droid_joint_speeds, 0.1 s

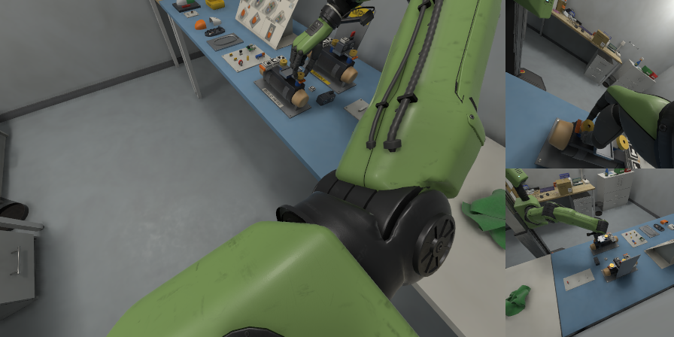R joints -45 128 58 83 63, 479 -468 132, 1 2 -100, 17 98 2, 10, tips 15 29 124, 16 64 126, 6 45 70, -10 42 62. Torso joints 541. Base. Camera 105 -36 477, 40 -26 -88, -54 -84 0

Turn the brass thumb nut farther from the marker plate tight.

[-0.02, 0.01, -0.01, 0.00, 0.00, 0.84, -0.001, -0.023, 0.004, -0.006, 0.024, 0.000, 0.000, 0.000, 0.000, 0.000, 0.000, 0.000, 0.000, 0.000, 0.000, 0.00]
